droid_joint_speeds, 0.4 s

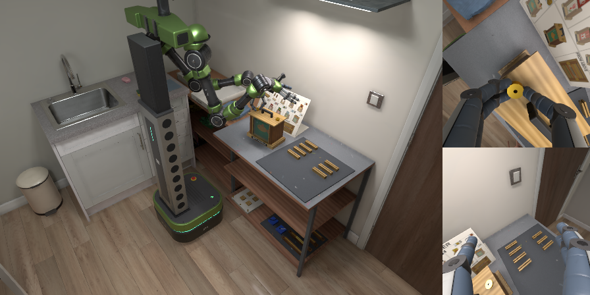R joints 56 10 133 57 -94 77, 472 -559 451, 71 -50 -50, -57 -82 0, 126, tips 0 -75 146, 12 74 147, -12 74 147. L joints -51 31 76 -10 -67 -166, 492 -263 210, 0 1 -100, 79 -61 0, 16, tips 0 18 144, 12 -16 146, -12 -15 146. Torso joints 734. Base. Camera -762 -1574 1331, 45 63 -63, 79 -61 -4

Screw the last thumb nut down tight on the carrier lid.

[0.00, 0.00, 0.00, 0.00, 0.00, 0.00, 0.00, 0.000, 0.000, 0.000, 0.000, 0.000, 0.000, 0.000, 0.000, 0.000, -0.02, 0.02, -0.03, -0.15, -0.04, 0.23, 0.88, 0.000, 0.043, 0.017, 0.000, -0.033, 0.014, 0.000, -0.036, 0.015, 0.000, 0.000, 0.000, 0.000]
